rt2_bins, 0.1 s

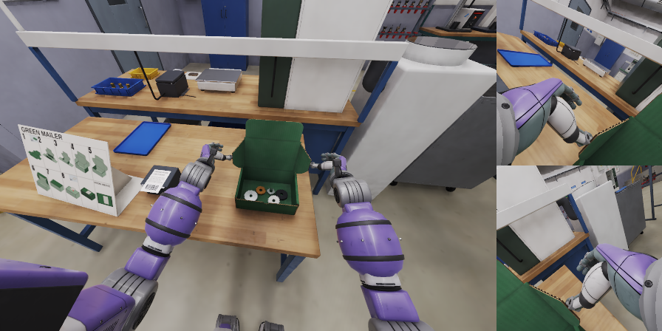R 565 -197 178, 68 54 -50, 62 -79 0, 60, tips 16 8 125, 21 83 125, 4 83 125, -12 83 122. L 567 162 178, 67 -55 -50, -63 -78 0, 60, tips 15 -8 124, 21 -83 125, 4 -83 126, -13 -84 122. Base. Head 7 47. Camera 93 10 626, 67 9 -73, 13 -99 0

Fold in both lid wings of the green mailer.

0 128 132 128 128 128 136 91 127 128 128 128 128 128 128 128 128 128 128 128 128 124 128 128 128 120 91 128 128 128 128 128 128 128 128 128 128 128 128 128 128 128 128 128
